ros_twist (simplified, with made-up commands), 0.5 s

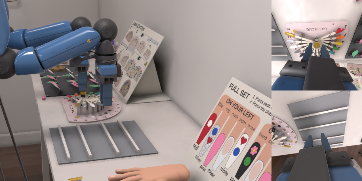R 432 -235 123, 0 0 -100, 0 -100 0, 31. L 403 45 87, 0 0 -100, 22 98 0, 31. Base. Camera 148 -1572 594, 26 92 -31, 96 -27 1

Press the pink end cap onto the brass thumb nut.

right_twist: {linear: {x: 0.000, y: 0.000, z: 0.000}, angular: {x: 0.00, y: 0.00, z: 0.00}}
right_gripper: {position: 0.031}
left_twist: {linear: {x: -0.094, y: 0.102, z: 0.019}, angular: {x: 0.00, y: -0.01, z: 0.51}}
left_gripper: {position: 0.031}
cmd_vel: {linear: {x: 0.000, y: 0.000}, angular: {z: 0.000}}
